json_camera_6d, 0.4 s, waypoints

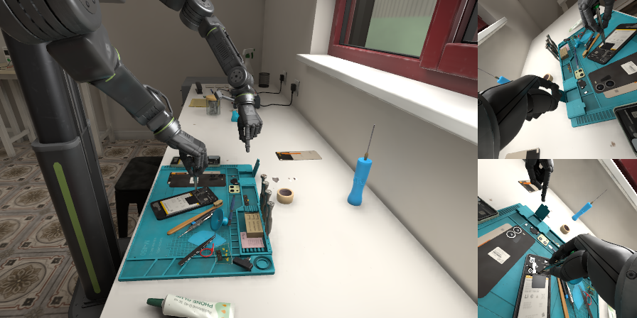R -115 31 688, -2 89 46, 100 -1 8, 1, tips 11 33 104, 20 47 106, 5 45 105, -8 34 52, -18 34 47. L 18 -52 849, -8 89 44, -38 -43 82, 0, tips 28 -65 79, 24 -89 104, 5 -33 54, -8 -32 49, -18 -31 46. Base. Camera 1180, 2 -89 -45
{"right": {"position": [-0.115, 0.031, 0.688], "rotation": [-0.081, -0.457, 0.886, 0.996, -0.015, 0.083], "gripper": 0.001, "thumb": [0.011, 0.033, 0.104], "index": [0.020, 0.047, 0.106], "middle": [0.005, 0.045, 0.105], "ring": [-0.008, 0.034, 0.052], "little": [-0.018, 0.034, 0.047]}, "left": {"position": [0.018, -0.052, 0.849], "rotation": [-0.921, 0.106, -0.376, -0.383, -0.434, 0.815], "gripper": 0.000, "thumb": [0.028, -0.065, 0.079], "index": [0.024, -0.089, 0.104], "middle": [0.005, -0.033, 0.054], "ring": [-0.008, -0.032, 0.049], "little": [-0.018, -0.031, 0.046]}, "base": [0.000, 0.000, 0.000]}

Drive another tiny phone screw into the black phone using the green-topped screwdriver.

{"right": {"position": [-0.114, 0.026, 0.686], "rotation": [-0.081, -0.456, 0.886, 0.996, -0.015, 0.084], "gripper": 0.000, "thumb": [0.012, 0.036, 0.103], "index": [0.020, 0.044, 0.105], "middle": [0.005, 0.044, 0.104], "ring": [-0.008, 0.034, 0.052], "little": [-0.018, 0.034, 0.047]}, "left": {"position": [0.019, -0.051, 0.850], "rotation": [-0.920, 0.106, -0.376, -0.383, -0.433, 0.816], "gripper": 0.000, "thumb": [0.028, -0.065, 0.079], "index": [0.024, -0.092, 0.102], "middle": [0.005, -0.033, 0.054], "ring": [-0.008, -0.032, 0.049], "little": [-0.018, -0.031, 0.046]}, "base": [0.000, 0.000, 0.000]}
